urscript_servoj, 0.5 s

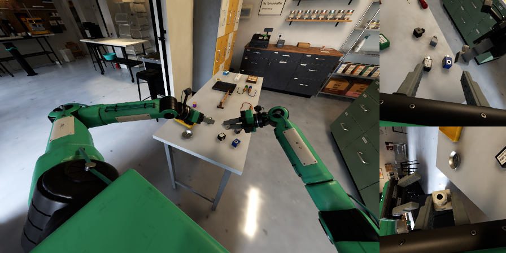R joints 60 3 -50 70 -80 74 19, 613 178 1019, -28 85 -44, 34 -34 -88, 27. L joints 50 76 -52 129 61 -38 -136, 566 267 1044, 70 -49 -51, -39 -87 29, 63. Torso joints 631. Camera 123 52 1429, 61 44 -66, 59 -81 0
servoj([1.0472, 0.0489, -0.8719, 1.2232, -1.3960, 1.2971, 0.3358]) # right
rq_move(192) # right
servoj([0.8662, 1.3337, -0.9129, 2.2553, 1.0643, -0.6562, -2.3682]) # left
rq_move(109) # left
set_torso([0.631])

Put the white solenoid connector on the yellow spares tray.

servoj([1.0331, 0.0534, -0.8714, 1.2513, -1.4028, 1.2875, 0.5736]) # right
rq_move(255) # right
servoj([0.8497, 1.2888, -0.9286, 2.2775, 1.0770, -0.5895, -2.4327]) # left
rq_move(102) # left
